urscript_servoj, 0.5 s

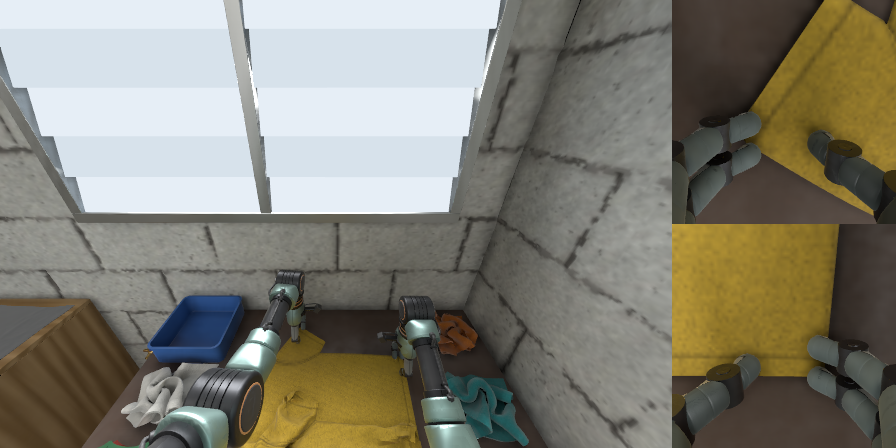R joints 24 -6 83 -4 -106 1, 546 -195 23, 2 2 -100, 100 1 2, 31, tips 0 -24 146, 12 23 147, -12 23 147. L joints 48 -11 42 -6 -89 8, 647 128 23, 3 -2 -100, -100 0 -3, 30, tips 0 24 146, 12 -23 146, -12 -23 146. Torso joints 762. Base. Head 0 28. Camera 146 0 712, 88 0 -47, 0 -100 0
servoj([0.4202, -0.0983, 1.4565, -0.0718, -1.8495, 0.0119]) # right
rq_move(193) # right
set_thumb([0.000, -0.024, 0.146]) # right
set_index([0.012, 0.023, 0.147]) # right
set_middle([-0.012, 0.023, 0.147]) # right
servoj([0.8437, -0.1850, 0.7332, -0.1092, -1.5527, 0.1369]) # left
rq_move(194) # left
set_thumb([0.000, 0.024, 0.146]) # left
set_index([0.012, -0.023, 0.146]) # left
set_middle([-0.012, -0.023, 0.146]) # left
set_torso([0.762])
set_base([0.000, 0.000, 0.0000])
set_head([0.0009, 0.4872])

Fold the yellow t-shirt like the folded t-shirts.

servoj([0.4170, -0.0993, 1.4436, -0.0722, -1.8333, 0.0128]) # right
set_thumb([0.000, -0.025, 0.146]) # right
servoj([0.8455, -0.1842, 0.7133, -0.1082, -1.5344, 0.1381]) # left
set_thumb([0.000, 0.025, 0.145]) # left
set_index([0.012, -0.022, 0.146]) # left
set_middle([-0.012, -0.024, 0.146]) # left
set_base([0.000, 0.000, -0.0003])
set_head([0.0006, 0.4896])
